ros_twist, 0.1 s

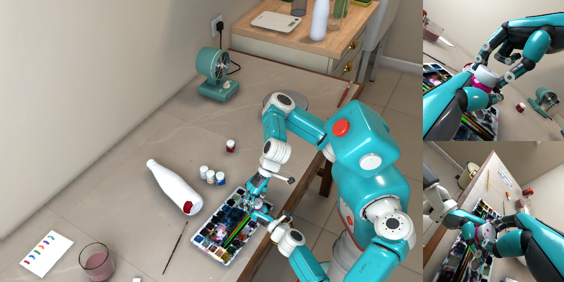R 352 -52 125, -4 1 -100, 91 41 -4, 21, tips 12 20 83, 15 53 84, 1 48 84, -7 27 43, -14 26 39. L 345 -82 99, -17 -98 9, -98 17 -6, 0, tips 10 -29 82, 13 -35 77, 3 -22 55, -9 -63 80, -18 -63 71. Camera 547 554 966, -9 -72 -69, -98 19 -7

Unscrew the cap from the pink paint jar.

right_twist: {linear: {x: 0.000, y: 0.000, z: 0.000}, angular: {x: 0.10, y: -0.02, z: 1.29}}
right_gripper: {position: 0.005}
right_thumb: {thumb_x: 0.000, thumb_y: 0.000, thumb_z: 0.000}
right_index: {index_x: 0.000, index_y: 0.000, index_z: 0.000}
right_middle: {middle_x: 0.000, middle_y: 0.000, middle_z: 0.000}
right_ring: {ring_x: 0.000, ring_y: 0.000, ring_z: 0.000}
right_little: {little_x: 0.000, little_y: 0.000, little_z: 0.000}
left_twist: {linear: {x: 0.000, y: 0.000, z: 0.000}, angular: {x: 0.00, y: 0.00, z: 0.00}}
left_gripper: {position: 0.000}
left_thumb: {thumb_x: 0.000, thumb_y: 0.000, thumb_z: 0.000}
left_index: {index_x: 0.000, index_y: 0.000, index_z: 0.000}
left_middle: {middle_x: 0.000, middle_y: 0.000, middle_z: 0.000}
left_ring: {ring_x: 0.000, ring_y: 0.000, ring_z: 0.000}
left_little: {little_x: 0.000, little_y: 0.000, little_z: 0.000}
